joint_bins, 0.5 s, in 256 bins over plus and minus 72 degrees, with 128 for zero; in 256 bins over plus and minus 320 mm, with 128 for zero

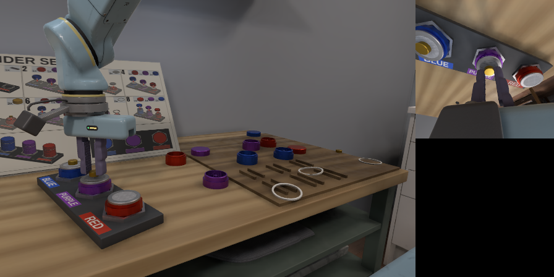R joints -49 52 -19 80 3 60 50, 541 372 60, 0 0 -100, -67 -75 0, 16. Torso joints 504. Base. Camera 73 430 206, 83 -51 -21, -52 -85 2

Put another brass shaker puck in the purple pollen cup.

129 129 128 127 128 129 128 84 128 128 128 128
